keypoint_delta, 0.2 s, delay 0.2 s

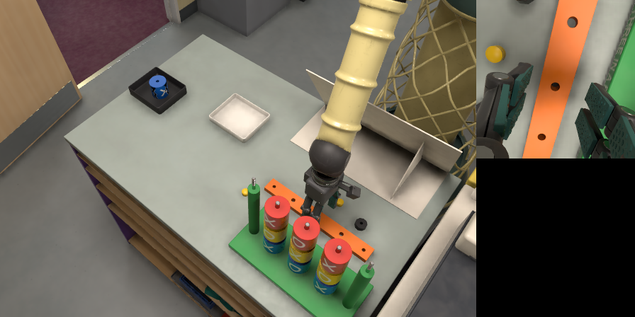R 177 980 526, 2 100 -3, -70 0 -72, 58. Camera 1045, -3 82 57, 100 3 0

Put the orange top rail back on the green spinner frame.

R502502498492500509498501504
